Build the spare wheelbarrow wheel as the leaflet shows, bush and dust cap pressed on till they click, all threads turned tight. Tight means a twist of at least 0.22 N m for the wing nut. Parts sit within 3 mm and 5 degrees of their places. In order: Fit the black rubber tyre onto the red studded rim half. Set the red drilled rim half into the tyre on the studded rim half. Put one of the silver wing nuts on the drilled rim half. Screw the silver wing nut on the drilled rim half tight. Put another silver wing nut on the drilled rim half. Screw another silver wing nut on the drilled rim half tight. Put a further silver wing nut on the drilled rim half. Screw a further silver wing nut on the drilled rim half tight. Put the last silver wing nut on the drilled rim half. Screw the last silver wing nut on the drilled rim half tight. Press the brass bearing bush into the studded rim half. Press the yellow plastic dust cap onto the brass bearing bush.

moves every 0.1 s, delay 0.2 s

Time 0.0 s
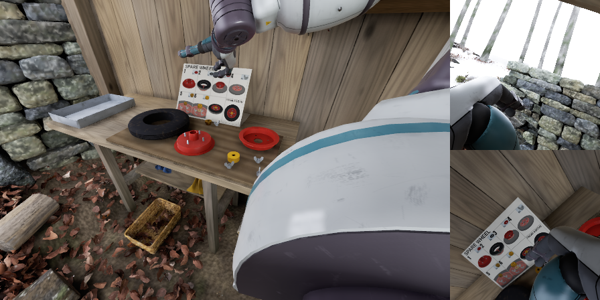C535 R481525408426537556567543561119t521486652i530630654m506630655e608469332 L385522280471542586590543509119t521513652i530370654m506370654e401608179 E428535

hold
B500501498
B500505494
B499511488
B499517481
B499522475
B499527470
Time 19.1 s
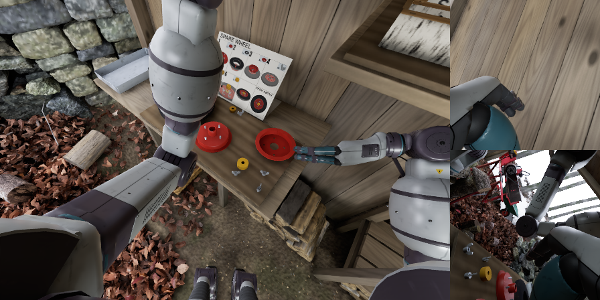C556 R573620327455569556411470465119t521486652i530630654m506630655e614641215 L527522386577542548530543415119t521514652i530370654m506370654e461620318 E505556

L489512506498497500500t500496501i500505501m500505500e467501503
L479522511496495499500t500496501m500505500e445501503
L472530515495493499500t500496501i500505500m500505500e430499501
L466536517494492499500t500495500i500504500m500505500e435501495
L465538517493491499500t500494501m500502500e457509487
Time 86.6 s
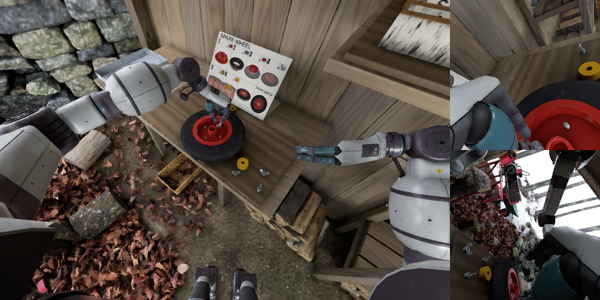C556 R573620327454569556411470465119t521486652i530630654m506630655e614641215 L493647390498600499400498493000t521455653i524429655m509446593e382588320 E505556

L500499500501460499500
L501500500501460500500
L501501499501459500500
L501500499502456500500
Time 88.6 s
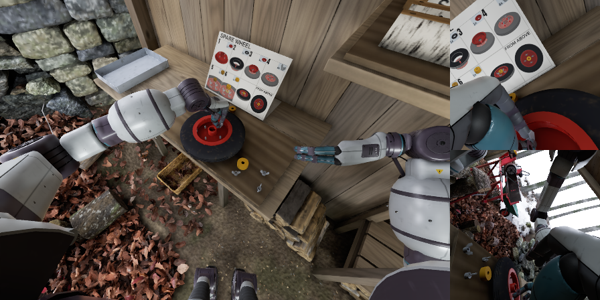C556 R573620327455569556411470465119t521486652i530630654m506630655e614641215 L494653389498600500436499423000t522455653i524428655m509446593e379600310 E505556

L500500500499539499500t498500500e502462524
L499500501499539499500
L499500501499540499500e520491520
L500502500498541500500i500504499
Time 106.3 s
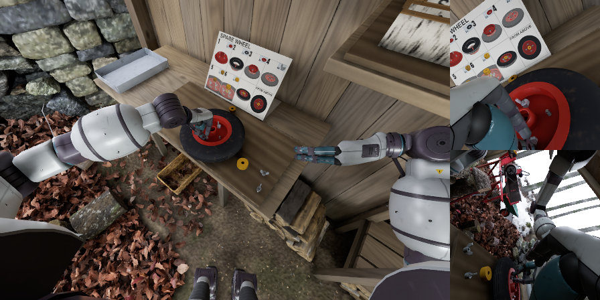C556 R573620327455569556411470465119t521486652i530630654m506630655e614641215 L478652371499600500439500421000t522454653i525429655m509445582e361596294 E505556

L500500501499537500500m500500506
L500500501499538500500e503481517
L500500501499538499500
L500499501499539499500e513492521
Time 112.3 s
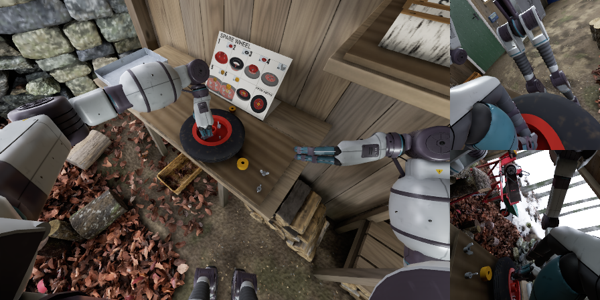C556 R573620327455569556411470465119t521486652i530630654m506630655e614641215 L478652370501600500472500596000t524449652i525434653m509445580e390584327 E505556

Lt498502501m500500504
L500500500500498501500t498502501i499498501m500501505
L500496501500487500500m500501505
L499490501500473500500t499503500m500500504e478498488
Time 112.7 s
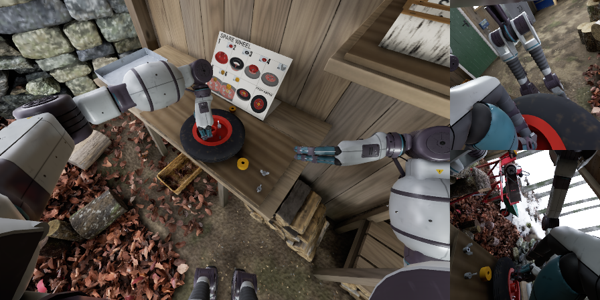C556 R573620327455569556411470465119t521486652i530630654m506630655e615641215 L478652370500600500476500597000t523450652i525432654m509445583e393584328 E505556

L497487501500458500500t498505500i499498500m500500507e465498478
L498487501500447499500t499503500i500498500m500500507e455499470
L498492500500443498500e452500463
L499496499501443498500e454499462
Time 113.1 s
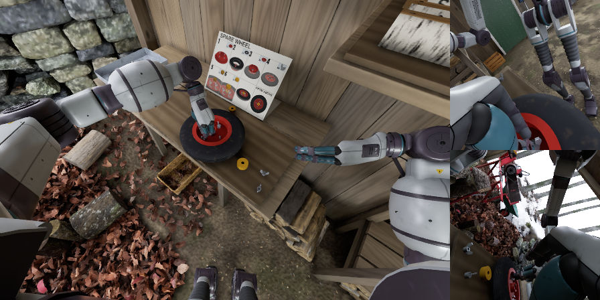C556 R573620327454569556411470465119t521486652i530630654m506630655e614641215 L478648371499600500436499577000t522455653i524430655m509446590e385584324 E505556

L500497500501448498500e460496465
L501500499501454498500
L501500499501458498500
L501499499501460498500e483511473
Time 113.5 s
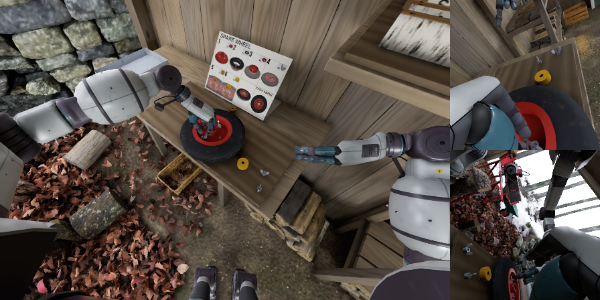C556 R573620327454569556411470465119t521486652i530630654m506630655e614641215 L478647371499600499401499511000t521455653i524429655m509446593e367582311 E505556

L500500499501461498500e491526472
L500501499501462499500
L500500500501461499500
L500499501501461500500
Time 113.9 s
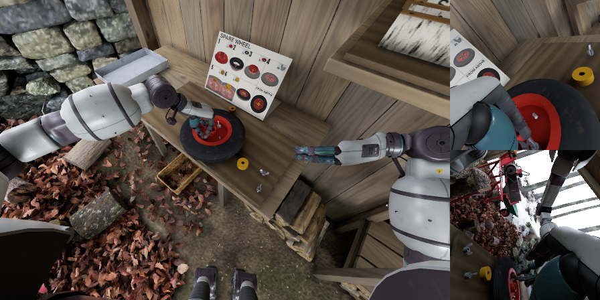C556 R573620327454569556411470465119t521486652i530630654m506630655e614641215 L478647371500600499414499450000t521455653i524429655m509446593e360589298 E505556

L500500500501460500500
L501500499501456500500
L500500499501452501500
L500501500501447501500
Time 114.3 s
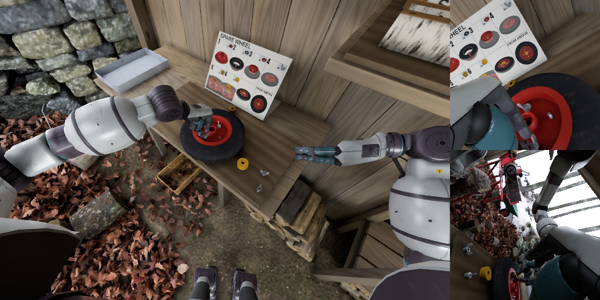C556 R573620327455569556411470465119t521486652i530630654m506630655e614641215 L478646371501600499455499411000t521455653i524429655m509446593e363597295 E505556

L500501500501443501500
L501506499501446501500
L502515499501454502500
L501518499500476503500e530519505
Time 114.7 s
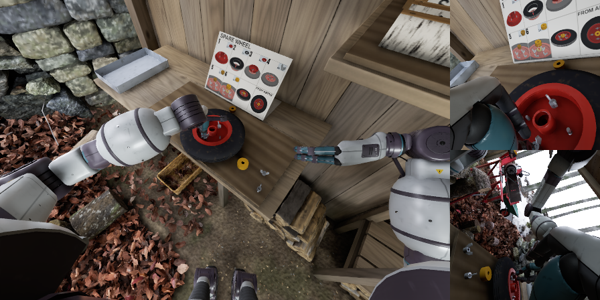C556 R573620327455569556411470465119t521486652i530630654m506630655e615641215 L478647371502600499521499402000t521455653i524429655m509446593e375610297 E505556

L501511500500506503500e495496500
L498503501501532502500e465477494
L499501500500549501500
L499500499500555500500
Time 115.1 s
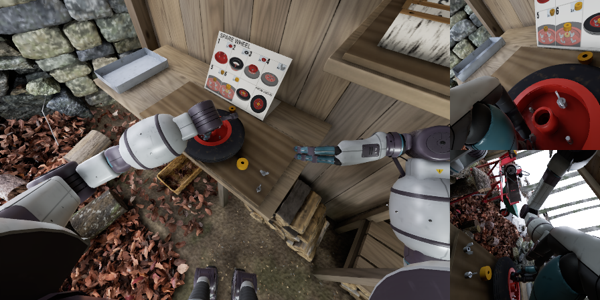C556 R573620327455569556411470465119t521486652i530630654m506630655e614641215 L478652371500600500538500407000t521455653i524429655m509446593e386618299 E505556

L500499500500555499500e452456489
L500500500500552499500t500500501i500501500
L500499500499547498500
L500500500499542498500i500502500
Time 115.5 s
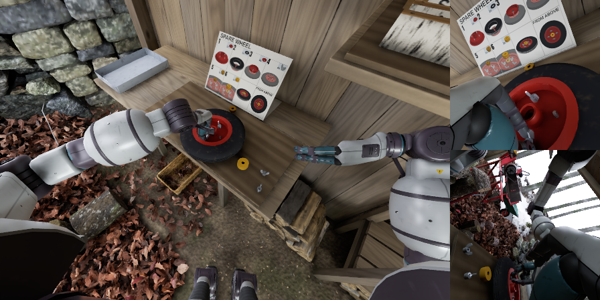C556 R573620327455569556411470465119t521486652i530630654m506630655e615641215 L478652371498600500464500407000t522456653i524427655m509446593e368604295 E505556

L501500500499540498500
L501500500499539499500t499500500
L500500501499538499500
L500500501499538499500i501503499
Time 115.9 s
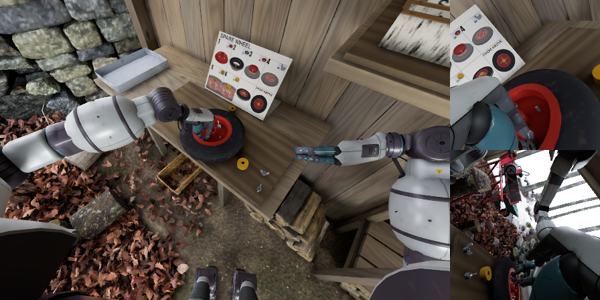C556 R573620327455569556411470465119t521486652i530630654m506630655e614641215 L478652371499600500418499443000t522456654i524427656m509446593e360591297 E505556

L500500500499539499500t498499499
L500500501499540500500i500504499
L500501501499543500500
L500500501499548501500i501504498
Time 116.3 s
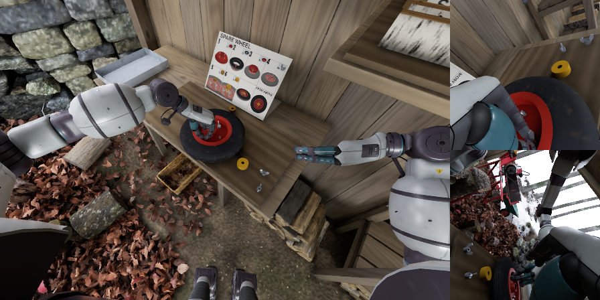C556 R573620327455569556411470465119t521486652i530630654m506630655e614641215 L478652371500600501400500494000t522455653i524427656m509446593e363587303 E505556

L500500500499554501500
L500500501499558501500i501505498e546496540
L501500500499558501500e546490540
L501499500500551502500e540485535
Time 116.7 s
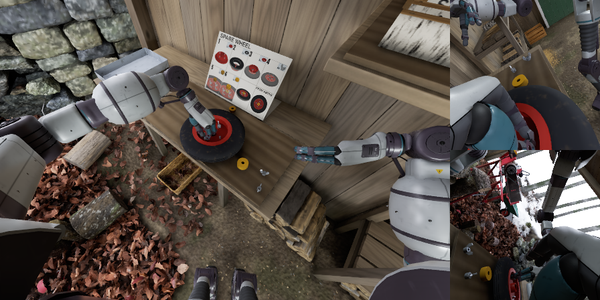C556 R573620327455570556411470465119t521486652i530630654m506630655e614641215 L478653371501600501420500560000t521455653i524427655m509446593e375589314 E505556

L500498500500537502500
L500493500499509502500
L500490500499481501500
L499487500500458500500i500504500
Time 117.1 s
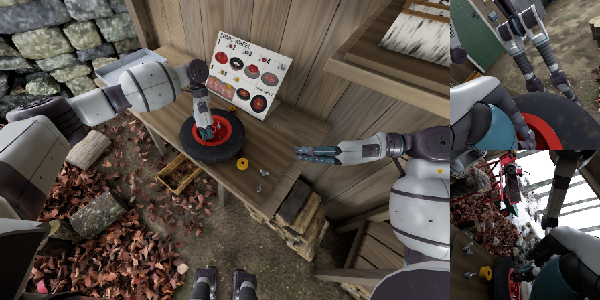C556 R573620327455569556411470465119t521486652i530630654m506630655e614641215 L478652371501600501469500595000t521456653i524428655m509446593e390584327 E505556

L498488500500446500500t501499500i500501501
L499492499500442499500t501500500i499498501
L500496500500443498500i500497500
L501498500501449498500
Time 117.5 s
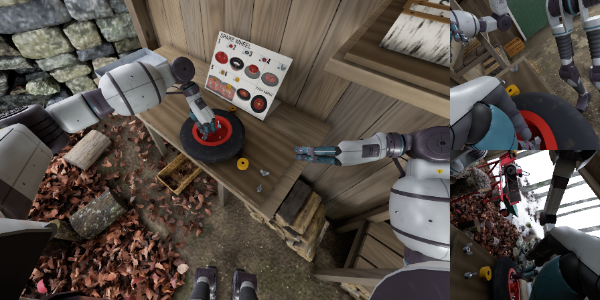C556 R573620327455569556411470465119t521486652i530630654m506630655e615641215 L478647371498600500420499560000t521455653i525432655m509446593e380585320 E505556

L501499499501455498500i500498500
L501499499501458498500
L501500499501460498500e483512472
L501499499502460498500e492526471
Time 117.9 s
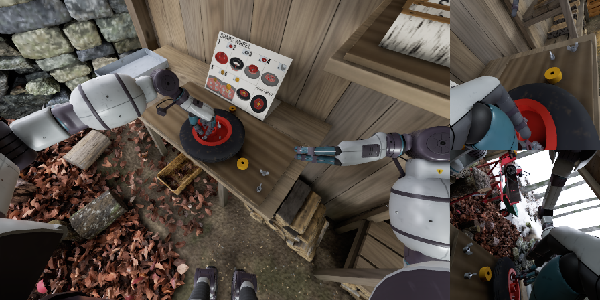C556 R573620327454569556411470465119t521486652i530630654m506630655e614641215 L478647371498600499400498494000t521455653i525429655m509446593e365585307 E505556

L501501499501460499500
L500500499501460499500
L500499500502459500500
L500500499501458500500
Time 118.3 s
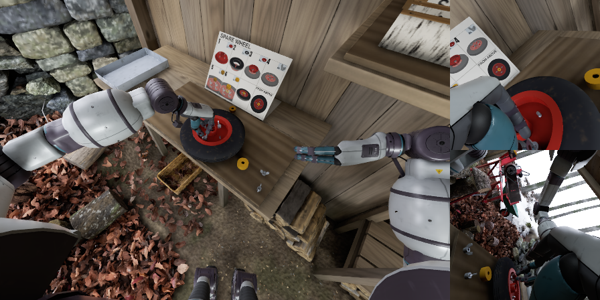C556 R573620327455569556411470465119t521486652i530630654m506630655e614641215 L478647371500600499419499441000t521455653i524429655m509446593e361592297 E505556

L501500500501453500500
L501500500501448500500
L501501499501444501500
L501501499501443501500
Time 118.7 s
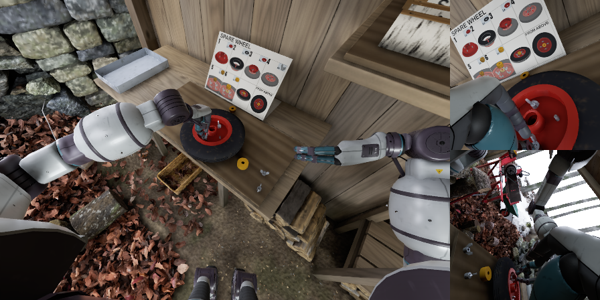C556 R573620327455569556411470465119t521486652i530630654m506630655e615641215 L478647371501600499470499405000t521455653i524429655m509446593e365602294 E505556

L502509499501449501500
L501518499500460502500e547531507
L500517499500488503500e516510502
L500508500501517502500e482489497
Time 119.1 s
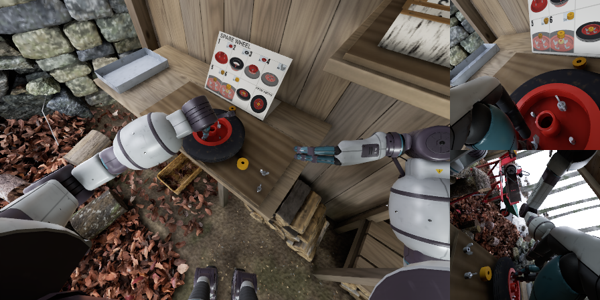C556 R573620327455569556411470465119t521486652i530630654m506630655e614641215 L478649371502600500542499409000t521455653i524428655m509446593e385619296 E505556

L499502500501540501500e456472492
L499501499500553501500
L500500500500557500500i500502500
L501499500499556499500
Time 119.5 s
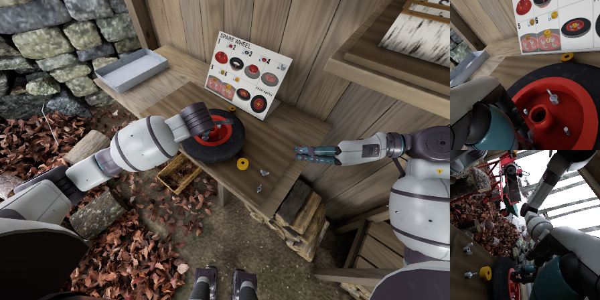C556 R573620327455569556411470465119t521486652i530630654m506630655e614641215 L478652371499600500515500401000t522456653i524427655m509446593e382617295 E505556

L500500500499551499500e465458498
L500500500500545498500i500503499
L500500500499541498500
L500500500499540499500t498499500
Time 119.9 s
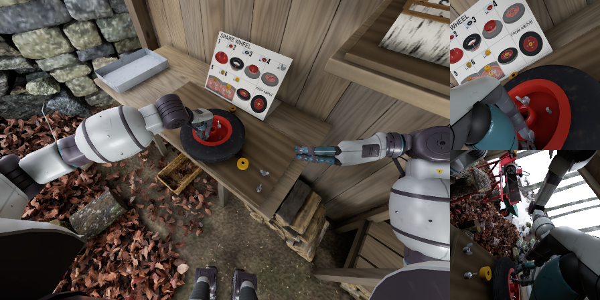C556 R573620327455569556411470465119t521486652i530630654m506630655e614641215 L478652371498600500443499418000t522455653i524428655m509446593e364601294 E505556

L500500500499539499500
L500500500499539499500i500503499
L500500500499540499500
L500500501499541500500
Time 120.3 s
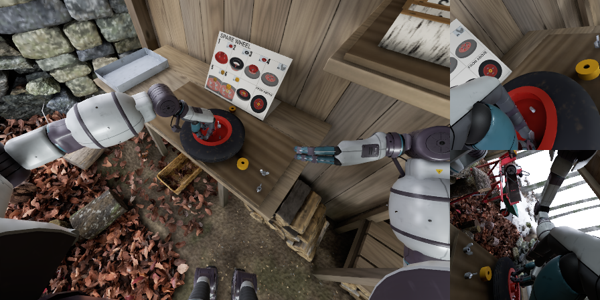C556 R573620327455569556411470465119t521486652i530630654m506630655e614641215 L478653371499600501408499461000t521455653i524428655m509446593e361591298 E505556

L500500501499543500500
L500501501499548501500i501504500
L500501500499553501500i501505499
L501500500499557501500
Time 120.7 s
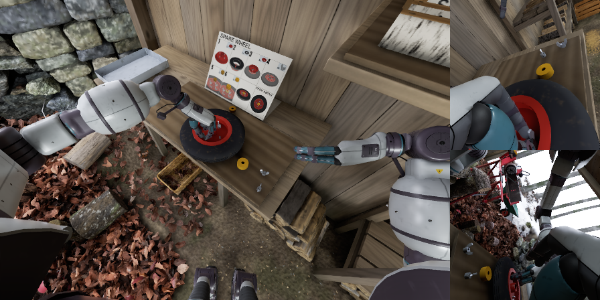C556 R573620327455569556411470465119t521486652i530630654m506630655e614641215 L478652371500600501402500519000t521455653i524427655m509446593e367590306 E505556

L501501500499559501500e548494540
L501500500499554502500e543485538
L500499500499544502500
L500500500499528502500
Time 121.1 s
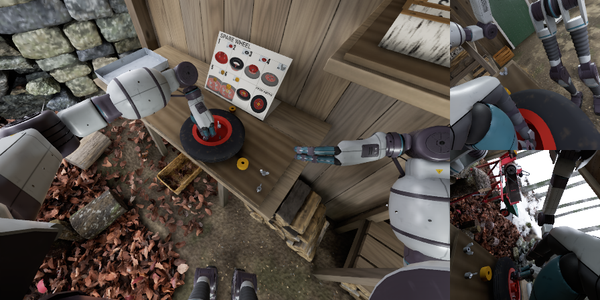C556 R573620327455570556411470465119t521486652i530630654m506630655e614641215 L478653371502600501453500588000t521456654i524428655m509446593e387588323 E505556

hold
Li500504499
L499500500500501501500t500498499
hold
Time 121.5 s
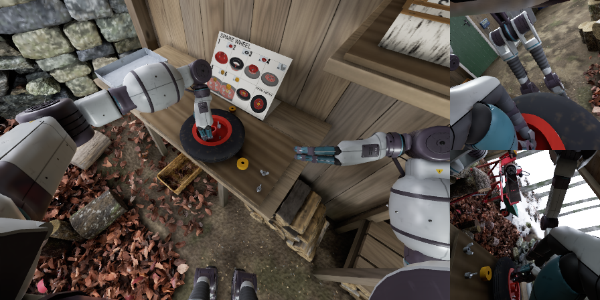C556 R573620327455569556411470465119t521486652i530630654m506630655e614641215 L478652371501600500475500597000t521456654i524428655m509446593e393586327 E505556

hold
L500495500500486500500e488498495
L500489500500470500500i500504498e476498487
L498486500500455499500e463500476
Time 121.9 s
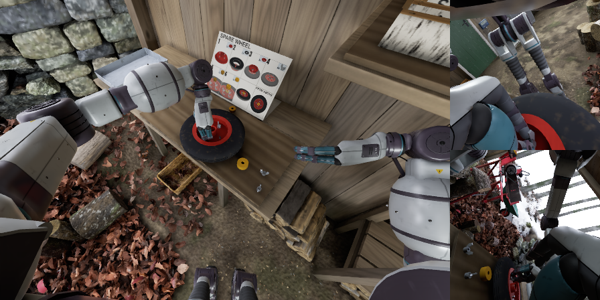C556 R573620327455569556411470465119t521486652i530630654m506630655e614641215 L478652371500600500475500597000t521455653i524429655m509446593e393586328 E505556

L499488499500446499500t500500501i500501499e455501468
L499493499500442499500i499497501e452501463
L500496499500443498500t500501500e454500462
L500497501501449497500i499497501e461497465
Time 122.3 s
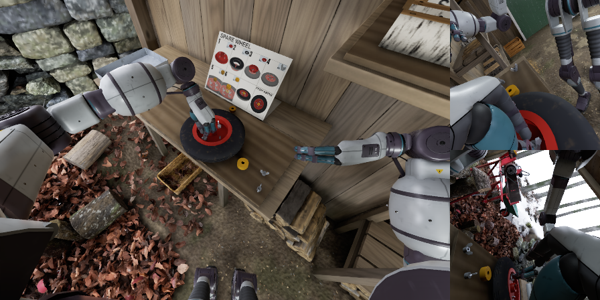C556 R573620327455569556411470465119t521486652i530630654m506630655e615641215 L478648371498600500421499561000t521455653i525432653m509446593e380585320 E505556

L501499500501455498500
L501499499501458498500
L501499499501459498500e483515471
L500499499501460498500e492529470
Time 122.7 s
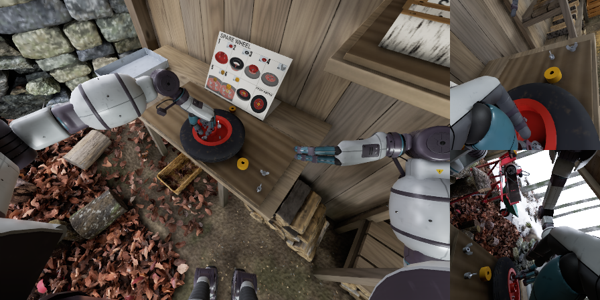C556 R573620327455569556411470465119t521486652i530630654m506630655e614641215 L478647371498600499401498487000t521455653i524429655m509446593e363584305 E505556

L500500499501460499500
L500499500502459499500
L501500500502459500500
L501501499501458500500
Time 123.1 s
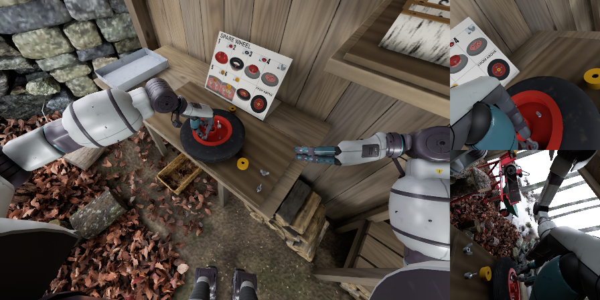C556 R573620327455569556411470465119t521486652i530630654m506630655e614641215 L478647371500600499419499441000t521455653i524429655m509446593e361592297 E505556

L501500500501453500500
L500500500501448500500
L501500499501444500500
L501501500501442501500
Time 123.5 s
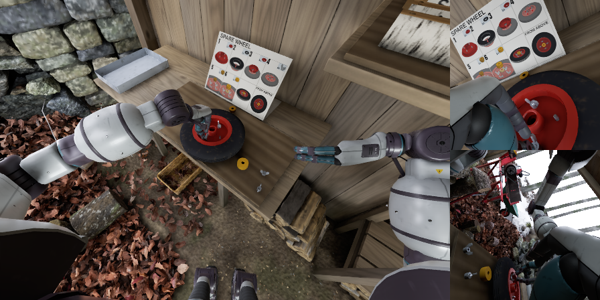C556 R573620327455569556411470465119t521486652i530630654m506630655e614641215 L478647371501600499470499405000t521455653i524429655m509446593e365602294 E505556

L501509499501448502500
L502518499500460502500e547530508
L501516499500488502500
L500507500501517502500
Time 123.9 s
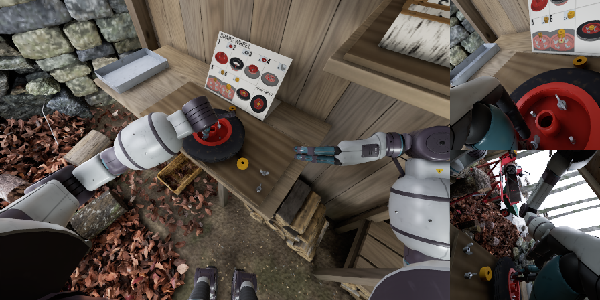C556 R573620327455569556411470465119t521486652i530630654m506630655e614641215 L478649371502600500543499410000t521455653i524429655m509446593e385620296 E505556

L498501500501540502500
L499501500500553501500e444460489
L500500500499557500500i500501500
L500499500499556499500
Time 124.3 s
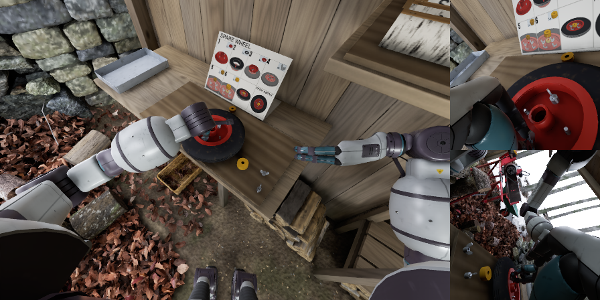C556 R573620327455569556411470465119t521486652i530630654m506630655e615641215 L478652371499600500515500401000t521456653i524427655m509446593e382618295 E505556

L500500500499551498500i500503500
L500500500500545497500
L501500500499541498500i500502499
L500500500499540499500
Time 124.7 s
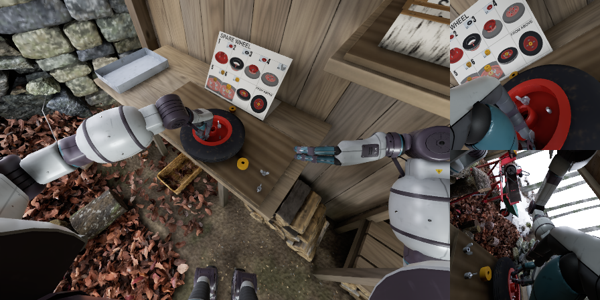C556 R573620327455569556411470465119t521486652i530630654m506630655e614641215 L478653371498600500443499418000t522455653i524428656m509446593e364601293 E505556

L500500501499539499500t499500501
L500500500499539499500
L500500500499540499500
L500500500499541499500
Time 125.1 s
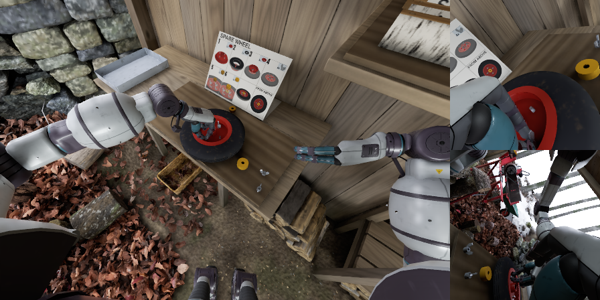C556 R573620327455569556411470465119t521486652i530630654m506630655e614641215 L478653371499600501408499461000t522456654i524428655m509446593e361592297 E505556

L500500501499542500500t499499499i501504499
L500500501499547501500t498499499
L500500500499553501500t498499499e539499537
L500500500499557501500
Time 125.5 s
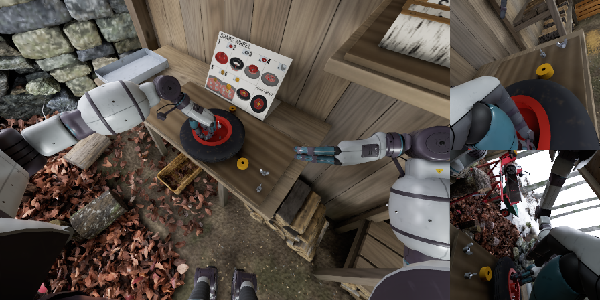C556 R573620327455569556411470465119t521486652i530630654m506630655e614641215 L478653371500600501404500528000t522456654i524427655m509446593e370591309 E505556

L500500500499559502500
L501500500499553502500i500505499e543486538
L500500500499544502500t500498500
L500495500499518502500
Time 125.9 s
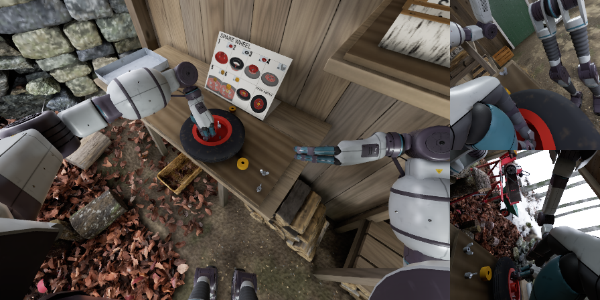C556 R573620327455570556411470465119t521486652i530630654m506630655e614641215 L478653371502600501452500588000t521456653i524429655m509446593e387588323 E505556

L500491500499488502500
L499487500500463501500t500497499
L498488500500449500500i500501499
L498491500500443499500t501501500i500498500
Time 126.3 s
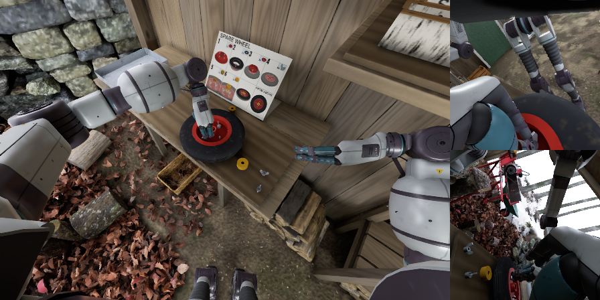C556 R573620327454569556411470465119t521486652i530630654m506630655e614641215 L478650371499600500447499585000t521454653i525432654m509446593e386587323 E505556

L500495500500442498500i499497501
L501498499501446498500i499497501
L501499499501452498500
L501499499501456498500
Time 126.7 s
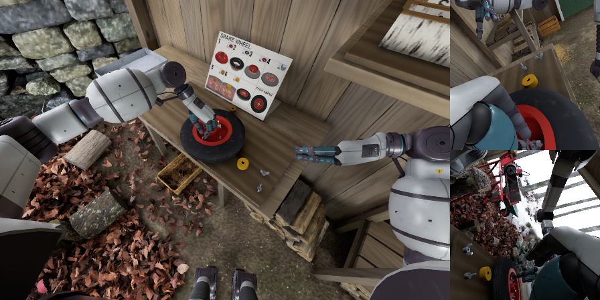C556 R573620327454569556411470465119t521486652i530630654m506630655e614641215 L478647371498600499405499530000t522455653i524429655m509446593e373588313 E505556

L501500499501459498500e481508473
L501500499501460498500
L500500500501460499500
L500499500502459499500e497516484
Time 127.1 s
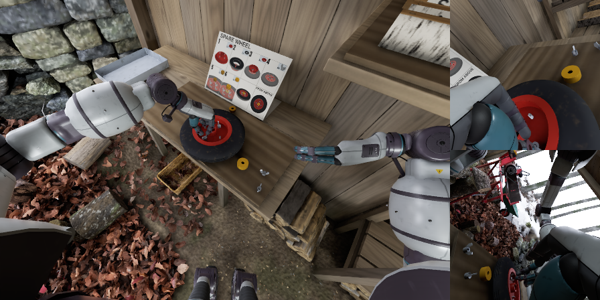C556 R573620327454569556411470465119t521486652i530630654m506630655e614641215 L478647371499600499407499463000t522455653i524429655m509446593e361590299 E505556

L500500499501459499500
L501501499501458500500
L501499500501454500500
L501500500501449500500
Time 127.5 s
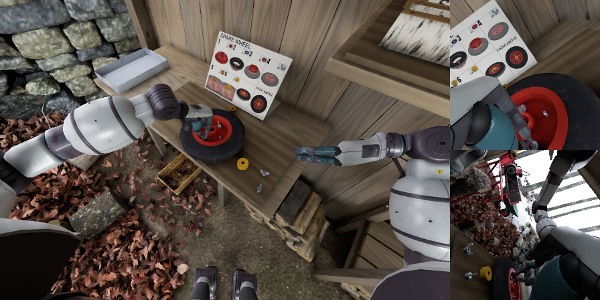C556 R573620327455569556411470465119t521486652i530630654m506630655e614641215 L478647370500600499437499422000t522455653i524429655m509446593e361595294 E505556

L500500500501445501500
L501500500501442501500e555542514
L502508499501447501500
L501517499501457502500
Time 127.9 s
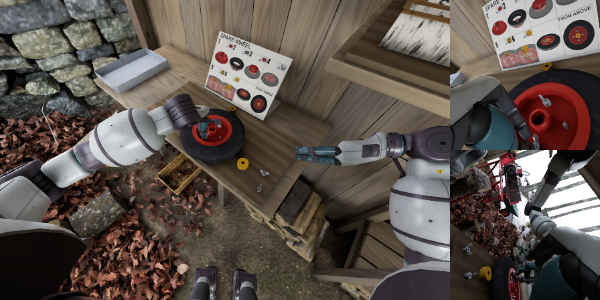C556 R573620327455569556411470465119t521486652i530630654m506630655e615641215 L478647371502600499505499400000t522455653i524429655m509446593e372609295 E505556

L500518499500482503500
L500509500500511502500e489493498
L499502500501536501500e459473494
L499501499500551501500
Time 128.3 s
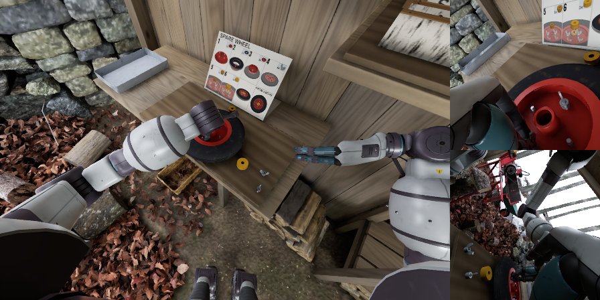C556 R573620327454569556411470465119t521486652i530630654m506630655e614641215 L478652371501600500547500412000t522455653i524428655m509446593e389622297 E505556

L500501499500557500500i500501500
L501499500500557499500e453455491
L500500500500552499500t498499500
L500500500499546498500i501503499
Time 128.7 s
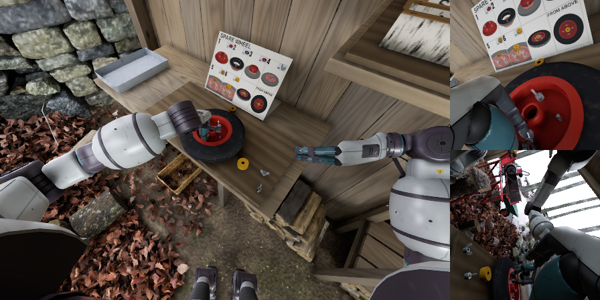C556 R573620327455569556411470465119t521486652i530630654m506630655e615641215 L478653371498600500478500402000t523456653i524427656m509446593e372609294 E505556

L501501500499542498500
L500500500499540499500t498501500
L500500500499539499500i500502499
L500500501499538499500t498500499
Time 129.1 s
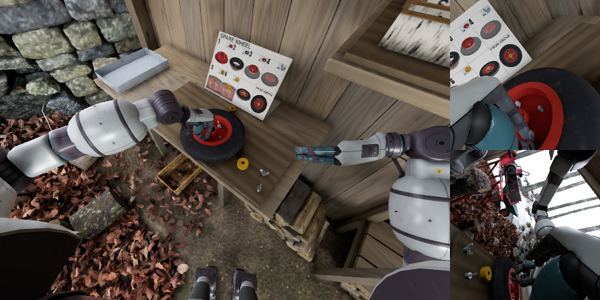C556 R573620327455569556411470465119t521486652i530630654m506630655e614641215 L478653371499600501424500435000t522455654i524428655m509446593e361595295 E505556

L500500501499539499500
L500500500499540500500
L500500500499541500500
L500500501498545500500
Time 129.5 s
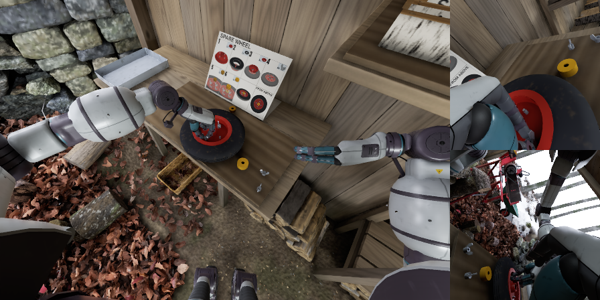C556 R573620327455569556411470465119t521486652i530630654m506630655e614641215 L478653371499600501401500485000t521456653i524427655m509446593e362589301 E505556

L500501500498551501500i500504499
L501500500499556501500
L501500500499559501500t500499500e547495540
L501500500499556502500i501505499e544487539
